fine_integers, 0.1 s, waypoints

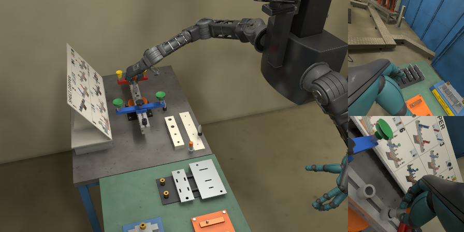R 604 -510 188, -4 -45 -89, 99 -12 2, 9, tips 14 35 124, 23 57 124, 5 61 125, -10 43 56. L 327 542 403, 64 -45 -62, -40 -89 24, 96, tips 15 12 123, 21 -106 124, 4 -106 125, -13 -107 122. Base. Camera 908 959 1202, -26 -71 -65, -93 36 -3
60431,-51019,18780,20876,18391,-4767,915,1384,3506,12387,2341,5704,12409,537,6138,12457,-987,4279,5570,32746,54213,40321,24957,-3912,10858,9600,1502,1197,12309,2112,-10565,12424,399,-10619,12530,-1256,-10691,12154,0,0,0

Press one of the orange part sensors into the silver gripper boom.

60329,-51042,18396,20845,18396,-4935,0,1484,5206,11787,2286,5437,12320,537,5038,11957,-984,4230,5606,32710,54247,40279,24962,-3914,10852,9600,1501,1195,12310,2111,-10563,12425,399,-10616,12531,-1257,-10692,12153,1,-14,-5
